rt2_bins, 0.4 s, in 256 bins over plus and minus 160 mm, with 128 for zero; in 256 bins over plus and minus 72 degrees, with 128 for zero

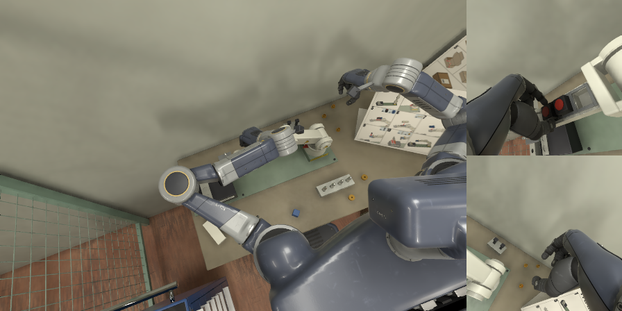R 474 -219 362, 0 0 -100, 100 0 0, 21, tips 15 21 124, 15 72 126, 6 43 74, -10 40 66, -21 39 59. L 451 148 287, -4 26 -97, -98 -19 -1, 17, tips 15 -24 125, 15 -68 126, 6 -45 63, -10 -43 56, -22 -42 51. Base. Camera 98 245 1065, 41 -3 -91, -34 -93 -13

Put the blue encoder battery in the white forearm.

0 128 128 128 128 128 128 198 128 128 128 128 128 128 128 128 128 128 128 128 128 128 128 128 128 128 128 128 128 199 128 129 128 128 127 128 128 129 135 128 130 133 128 130 134 128 128 128
